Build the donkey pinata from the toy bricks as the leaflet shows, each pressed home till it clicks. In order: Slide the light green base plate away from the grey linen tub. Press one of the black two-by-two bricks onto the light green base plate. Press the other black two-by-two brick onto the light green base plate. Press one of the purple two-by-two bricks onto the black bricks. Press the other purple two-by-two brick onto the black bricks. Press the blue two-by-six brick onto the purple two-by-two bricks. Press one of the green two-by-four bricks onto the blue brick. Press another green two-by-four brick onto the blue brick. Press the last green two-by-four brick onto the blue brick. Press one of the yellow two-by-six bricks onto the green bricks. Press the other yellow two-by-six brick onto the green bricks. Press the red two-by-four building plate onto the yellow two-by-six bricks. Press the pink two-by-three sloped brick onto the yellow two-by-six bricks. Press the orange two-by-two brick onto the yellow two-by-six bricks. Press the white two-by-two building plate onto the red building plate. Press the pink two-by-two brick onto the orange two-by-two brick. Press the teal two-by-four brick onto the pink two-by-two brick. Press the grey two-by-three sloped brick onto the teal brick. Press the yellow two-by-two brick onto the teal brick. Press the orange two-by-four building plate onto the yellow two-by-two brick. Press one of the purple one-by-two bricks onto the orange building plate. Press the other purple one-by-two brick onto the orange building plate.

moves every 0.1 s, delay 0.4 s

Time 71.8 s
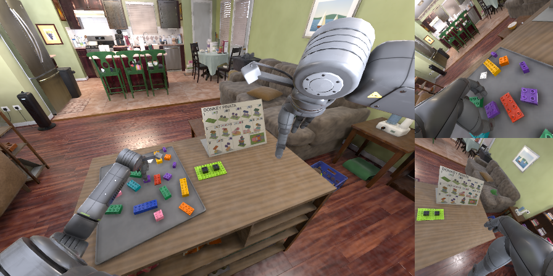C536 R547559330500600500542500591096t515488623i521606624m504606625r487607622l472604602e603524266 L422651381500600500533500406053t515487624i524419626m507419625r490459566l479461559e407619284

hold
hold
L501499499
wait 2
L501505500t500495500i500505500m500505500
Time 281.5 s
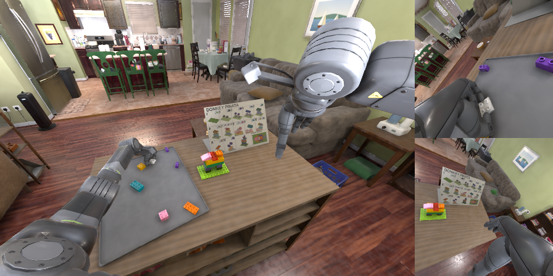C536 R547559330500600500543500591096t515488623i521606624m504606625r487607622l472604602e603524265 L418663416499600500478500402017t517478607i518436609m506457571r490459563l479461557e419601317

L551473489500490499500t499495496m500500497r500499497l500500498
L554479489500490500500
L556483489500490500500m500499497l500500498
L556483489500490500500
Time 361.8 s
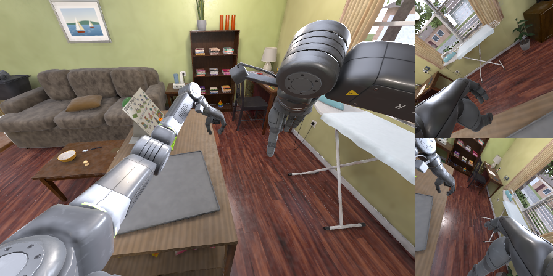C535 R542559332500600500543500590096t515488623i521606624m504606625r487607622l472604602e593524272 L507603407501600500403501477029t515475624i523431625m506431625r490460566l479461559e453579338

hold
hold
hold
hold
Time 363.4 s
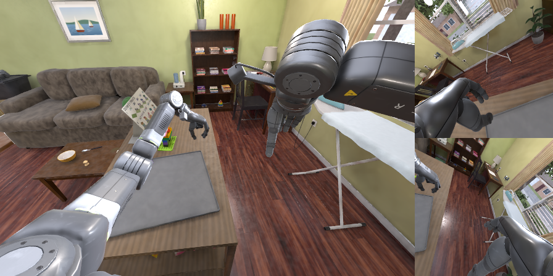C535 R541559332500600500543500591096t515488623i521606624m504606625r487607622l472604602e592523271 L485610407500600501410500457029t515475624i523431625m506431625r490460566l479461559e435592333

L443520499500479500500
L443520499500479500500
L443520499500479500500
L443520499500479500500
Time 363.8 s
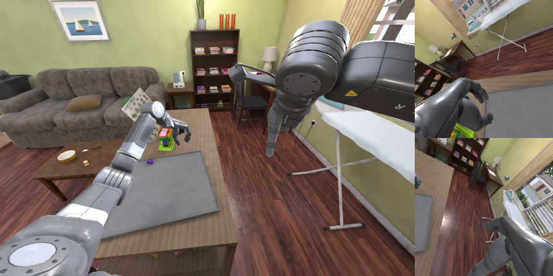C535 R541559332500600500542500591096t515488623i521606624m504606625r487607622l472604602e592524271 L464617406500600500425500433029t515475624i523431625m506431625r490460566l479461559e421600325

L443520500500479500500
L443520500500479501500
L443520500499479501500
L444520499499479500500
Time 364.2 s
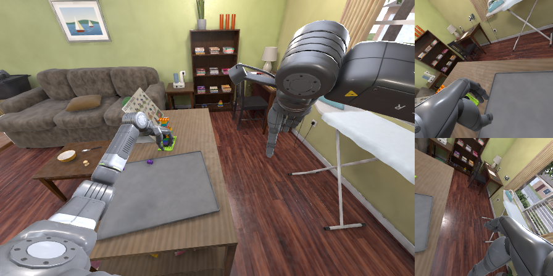C535 R541559332500600500542500591096t515488623i521606624m504606625r487607622l472604602e592524271 L442625405501600501448501415029t515475624i523431625m506431625r490460566l479461559e410604316

L443520500500479500500
L443519500500479500500
L443520500500479501500
L444521500500479501500
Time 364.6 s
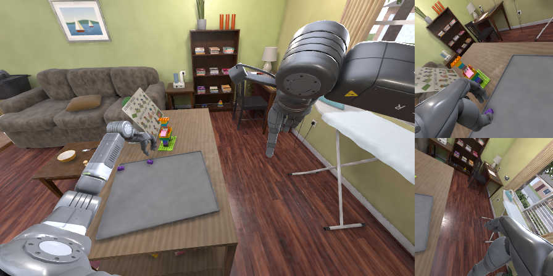C535 R541559332500600500543500591096t515488623i521606624m504606625r487607622l472604602e593524271 L420632405500600500474500403029t515475624i523431625m506431625r490460566l479461559e403606309

L443522501500480501500
L446524501500483500500
L452526502500487500500
L466526503
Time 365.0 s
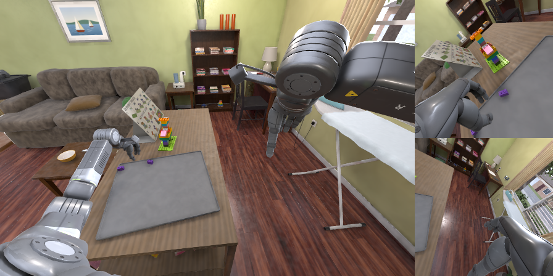C535 R541559332500600500543500591096t515488623i521606624m504606625r487607622l472604602e593524271 L399639404501600500502500400029t515475624i523431625m506431625r490460566l479461559e399606305

L480523504500497501500
L491516503
L496508503
hold
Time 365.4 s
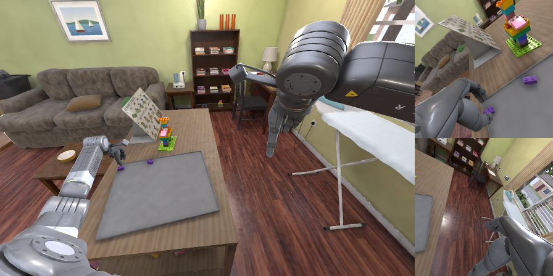C535 R541559332500600500543500591096t515488623i521606624m504606625r487607622l472604602e593524271 L379648403501600500526500403029t515475624i523431625m506431625r490460566l479461559e398604306

hold
hold
hold
L497503503
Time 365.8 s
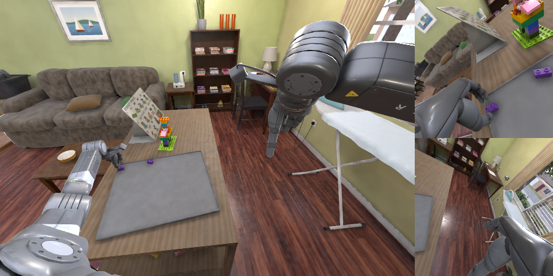C535 R541559332500600500543500591096t515488623i521606624m504606625r487607622l472604602e593524271 L374653404500600500529500404029t515475624i523431625m506431625r490460566l479461559e399604308

L496504504
L496505505
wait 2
L496502503
hold
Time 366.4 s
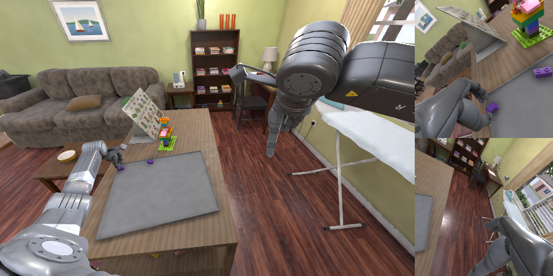C535 R541559332500600500543500591096t515488623i521606624m504606625r487607622l472604602e593524271 L374654404500600500529500404029t515475624i523431625m506431625r490460566l479461559e399604308

L496503503
L497506503
L497508503
L497511503500501500500
L497512503
L497512503500501499500
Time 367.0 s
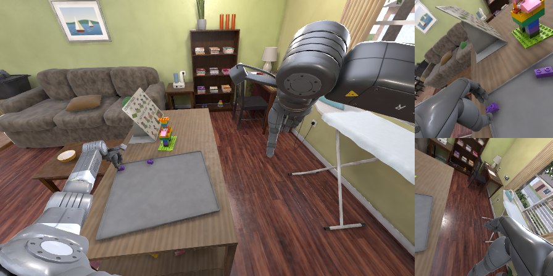C535 R541559332500600500543500591096t515488623i521606624m504606625r487607622l472604602e593524271 L374654404500600500529500404029t515475624i523431625m506431625r490460566l479461559e400603308

L497510503
hold
hold
hold
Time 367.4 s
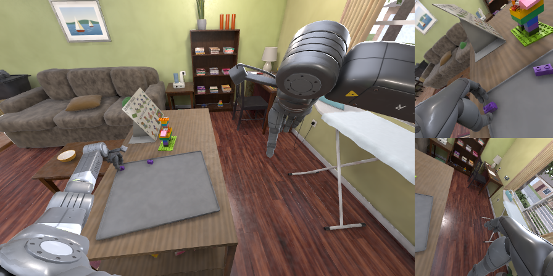C535 R541559332500600500543500591096t515488623i521606624m504606625r487607622l472604602e593524271 L374657404499600500528500404029t515475624i523431625m506431625r490460566l479461559e400604309

L496504503t500496500i500503500m500503500
Lt500494500i500505500m500505500
L496504504t500494500
Lt500495500i500505500m500505500
Lt500496500i500505500m500505500
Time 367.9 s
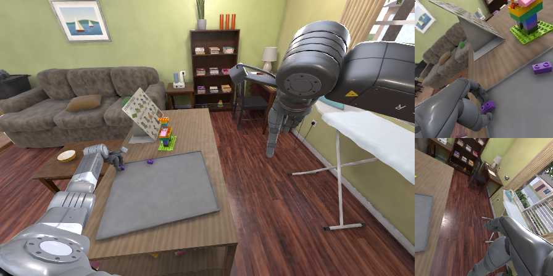C535 R541559332500600500543500591096t515488623i521606624m504606625r487607622l472604602e593524271 L374659404500600500528500404029t515475624i523431625m506431625r490460566l479461559e401604309

Lt500496500i500505500m500505500
Lt500495500i500505500m500505500
L497501503t500498500i500501500m500501500
L497491503t500492497i500503498m500503498r500500499l500500499
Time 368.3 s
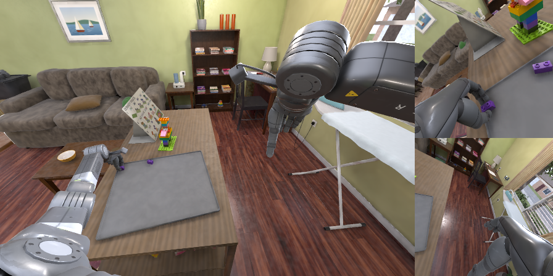C535 R541559332500600500543500591096t515488623i521606624m504606625r487607622l472604602e593524271 L374659404500600500528500404018t515469624i523436625m506436625r490460566l479461559e401604309

L497480503t501485495i499506498m499506497r500500497l500500497
L496468503t502482493i499508497m499508496l501500497
L497463502r500500497
L497463502i498509497m500509496r500500497l501499498
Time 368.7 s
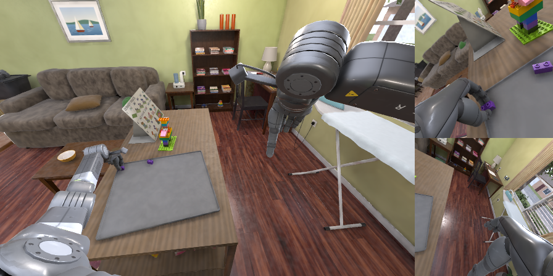C535 R541559332500600500543500591096t515488623i521606624m504606625r487607622l472604602e593524271 L374659404500600500528500404013t515468625i524440626m506440626r490460566l479461559e401604309

L498471501l500500498
L497483502t501484495r500500497l500500498
Li499509497r500500497l500500498
hold
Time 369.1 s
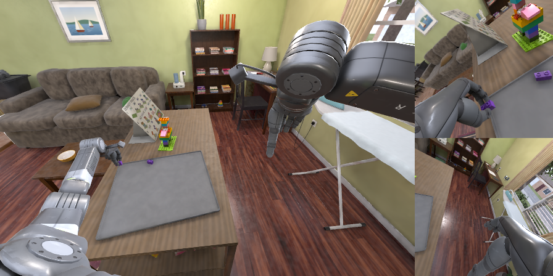C535 R541559332500600500543500591096t515488623i521606624m504606625r487607622l472604602e593524271 L374648404500600500528500404011t515466624i524440625m506440625r490460563l479461556e398602307

L498502503r500499497l500499498
hold
B501498501
Lr499499499l500499499 B504493504
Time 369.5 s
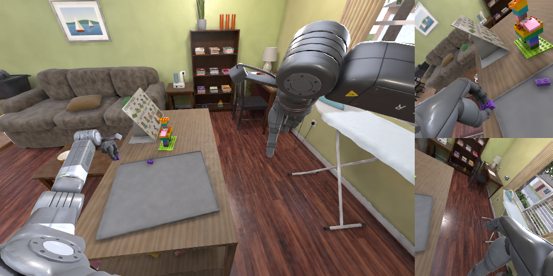C535 R541559332500600500543500591096t515488623i521606624m504606625r487607622l472604602e593524271 L374639404500600500528500404011t515466624i523440625m506441625r491460560l479460554e396600307

B508485508
B512476512
Lt502483494r500498499 B516468515
L501500502 B520461518
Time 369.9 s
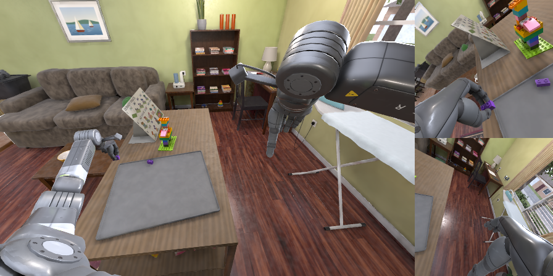C535 R541559332500600500543500591096t515488623i521606624m504606625r487607622l472604602e593524271 L374639404500600500528500404011t515466624i524440625m507441625r491459557l479459552e396600307

B524454522
B528449526
B530445528
L501493491 B532441529
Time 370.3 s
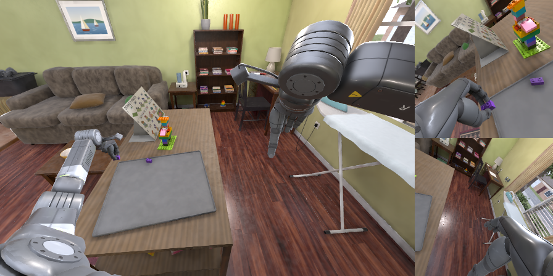C535 R542559331500600500543500591096t515488623i521606624m504606625r487607622l472604602e595524271 L375639404500600500528500404011t515466624i524440625m507441625r490458556l478458551e397601307

B533438530
B534436531
B534436532
B534438531
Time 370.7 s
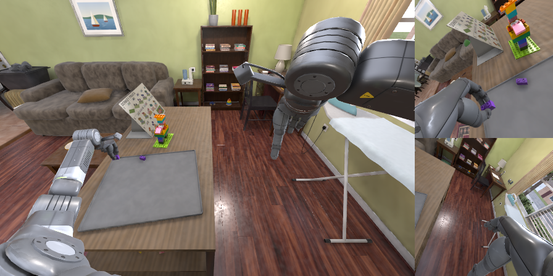C536 R544559328500600499542501591096t515488623i521606624m504606625r487607622l472604602e598523263 L376640400500600500528499404011t515466624i524440625m507440625r490457556l478458551e397601298

B533440530
B532441529
L500499498 B530445527
B526450524
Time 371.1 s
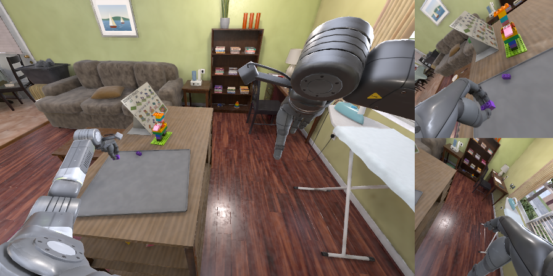C536 R546558329501600500542499591096t515488623i521606624m504606625r487607622l472604602e604523266 L380639401501600500528500404011t515466624i524440625m507440625r490457556l478458551e402601303

B522457521
B519463518
B516470515
B512478511
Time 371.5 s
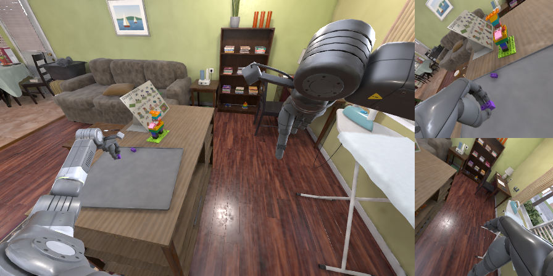C536 R547559330500600500542501591096t515488623i521606624m504606625r487607622l472604602e602524265 L379639401500600500528500404011t515466624i524440625m507440625r490457556l478458551e400601302

B507486507
hold
hold
hold
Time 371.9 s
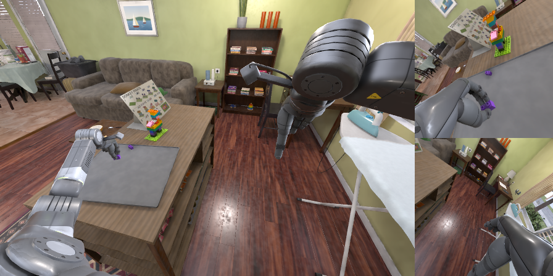C536 R546559330500600500542500591096t515488623i521606624m504606625r487607622l472604602e602524266 L379639401500600500528500404011t515466624i524440625m507440625r490457556l478458551e400601302

hold
hold
hold
hold
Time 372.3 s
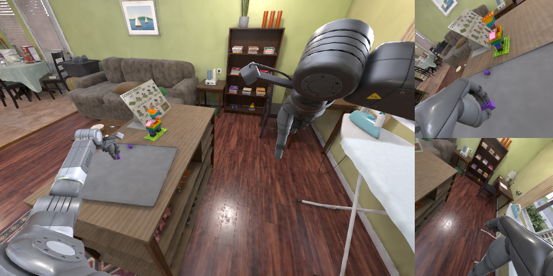C536 R546559329500600500542500591096t515488623i521606624m504606625r487607622l472604602e602524265 L379639401500600500528500404011t515466624i524440625m507440625r490457556l478458551e400601302

hold
hold
hold
hold
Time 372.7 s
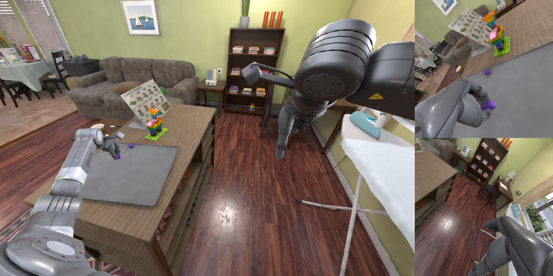C536 R547559329500600500543500591096t515488623i521606624m504606625r487607622l472604602e604524265 L380639401500600500528500404011t515466624i524440625m507440625r490457556l478458551e401601302

hold
B504500501
B510501502
B518502504
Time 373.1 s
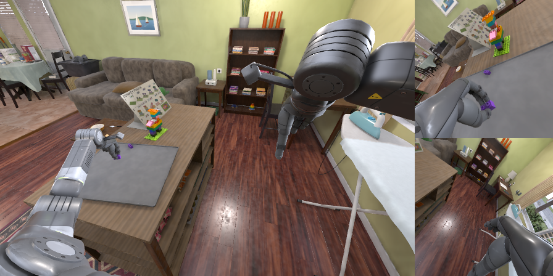C536 R547559330500600500542500591096t515488623i521606624m504606625r487607622l472604602e603524265 L380639401500600500528500404011t515466624i524440625m507440625r490457556l478458551e401601302

B526503506
B534503507
B540504508
B546504510
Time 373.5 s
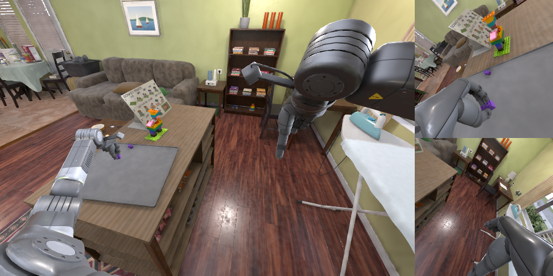C536 R547559330500600500543500591096t515488623i521606624m504606625r487607622l472604602e604524266 L380639402500600500528500404011t515466624i524440625m507440625r490457556l478458551e401601303

B551505512
B555506512
B559506513
B561506514
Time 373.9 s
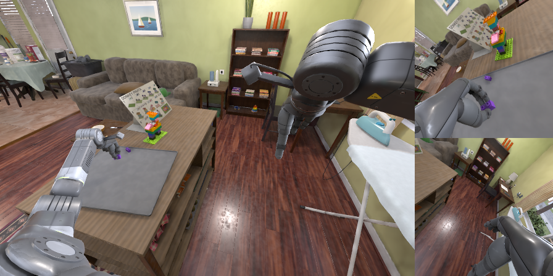C536 R547559330500600500542500591096t515488623i521606624m504606625r487607622l472604602e604524266 L380639402501600500528500404011t515466624i524440625m507440625r490457556l478458551e401601303

B564507515
B565507514
B565507514
B564507514
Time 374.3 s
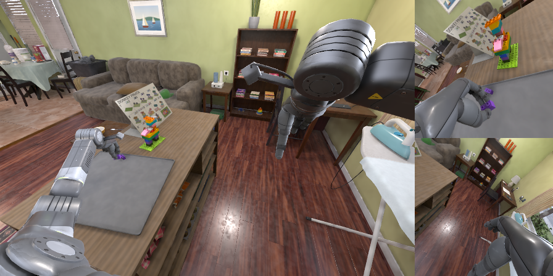C536 R547559330500600500543500591096t515488623i521606624m504606625r487607622l472604602e603524266 L380639401500600500528500404011t515466624i524440625m507440625r490457556l478458551e401601302

B563507514
B561506513
B556505512
B553505512
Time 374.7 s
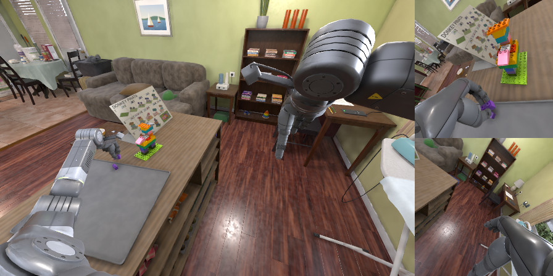C536 R547559329500600500542500591096t515488623i521606624m504606625r487607622l472604602e603524265 L379639401500600500528500404011t515466624i524440625m507440625r490457556l478458551e401601302

B548505511
B542504509
B535503507
B528503506
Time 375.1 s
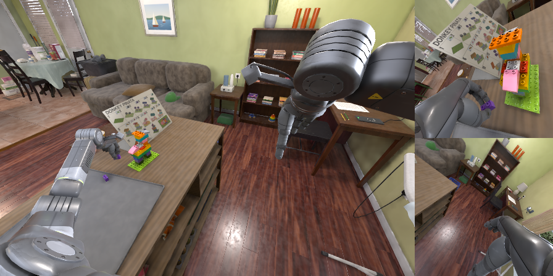C536 R547559329500600499542500591096t515488623i521606624m504606625r487607622l472604602e603524264 L380639401500600500528500404011t515466624i524440625m507440625r490457556l478458551e401601301

B521502505
B513501503
B506501502
hold
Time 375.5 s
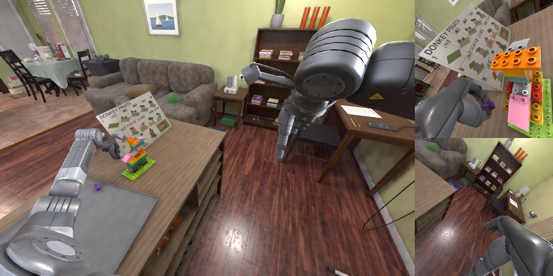C536 R547559329500600499543500591096t515488623i521606624m504606625r487607622l472604602e603524264 L379639401500600500528500404011t515466624i524440625m507440625r490457556l478458551e400601301

hold
hold
hold
hold
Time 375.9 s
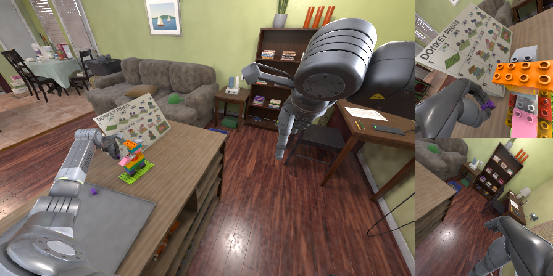C536 R547559329500600500543500591096t515488623i521606624m504606625r487607622l472604602e603524264 L379639401500600500528500404011t515466624i524440625m507440625r490457556l478458551e400601300

hold
Lt503484495i498509497
hold
hold
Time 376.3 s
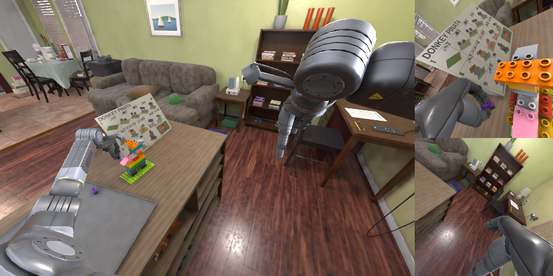C536 R547559330500600500542500591096t515488623i521606624m504606625r487607622l472604602e604524266 L380639402500600500528500404011t515466624i524440625m507440625r490457556l478458551e401601302

L501492499500498500500
L503485499500496500500
L505477500500491500500
L508475499500487500500
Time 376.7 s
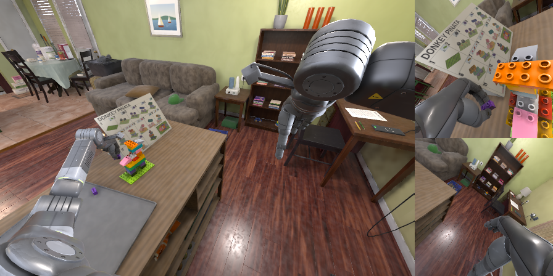C536 R547559329500600500542500591096t515488623i521606624m504606625r487607622l472604602e603524265 L380639401500600500528500404011t516466624i523440625m506441625r490457556l478458551e401601302

L511471500500484500500
L513470500500482501500
L514468501500481501500
L515469501500481500500t501483495m499507497
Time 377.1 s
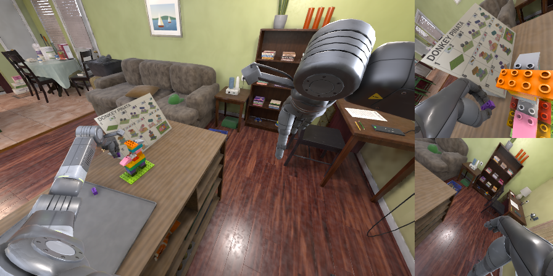C536 R547559329500600500542500591096t515488623i521606624m504606625r487607622l472604602e603524265 L380635401501600500533500406011t516466624i523440625m506441625r490457556l478458551e401600302

L516469501500481500500
L517470501500481500500
L518470501500481500500
L519472501500482500500
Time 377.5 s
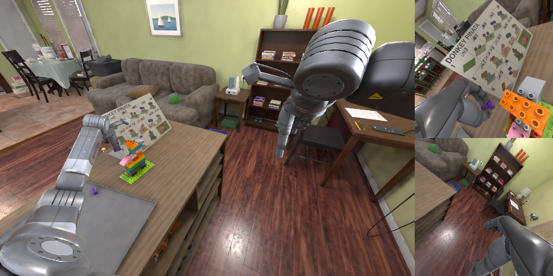C536 R547559329500600500543500591096t515488623i521606624m504606625r487607622l472604602e603524265 L385624402500600500554500416011t516466624i523440625m506441625r490457556l478458551e403599306

L521479502500483500500
L523489502499486500500
L518501501499491500500
L511509500
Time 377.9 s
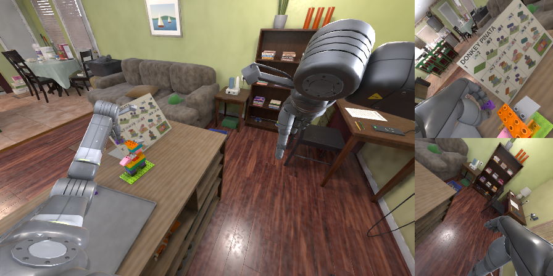C536 R547559329500600500543500591096t515488623i521606624m504606625r487607622l472604602e603524265 L391613403500600500574500433011t516466625i523440625m506441625r490457556l478458551e408596313

L503509499
L501504498t500483494
hold
hold
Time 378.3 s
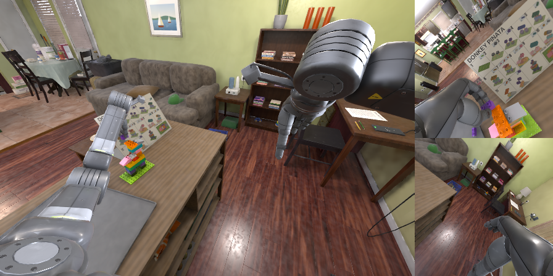C536 R547559329500600500543500591096t515488623i521606624m504606625r487607622l472604602e603524265 L399608404500600500585500448011t516466625i523440625m506441625r490457556l478458551e415593320

hold
hold
hold
L501497498
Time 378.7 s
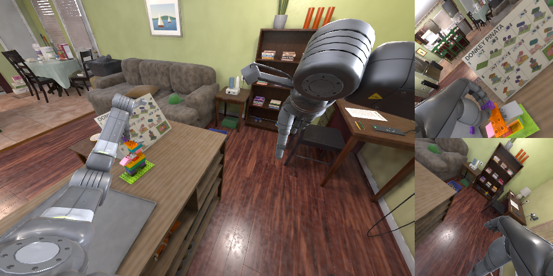C536 R547559329500600500542500591096t515488623i521606624m504606625r487607622l472604602e603524265 L400611404500600500586500449011t515466625i523440625m506441625r490457556l478458551e416595319

L502495498
hold
hold
L501498498
hold
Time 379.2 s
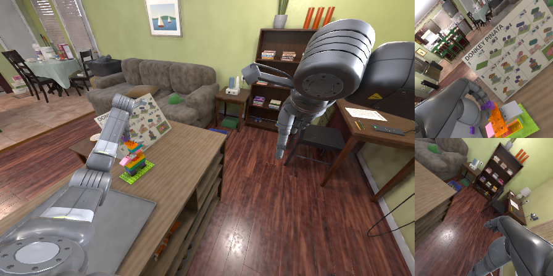C536 R547559329500600500543500591096t515488623i521606624m504606625r487607622l472604602e603524265 L400611404500600500586500448011t515466625i523440625m506441625r490457556l478458551e416595319

hold
L499502499501501500500
L498505500501502500500
L498506500500502500500
L499504499
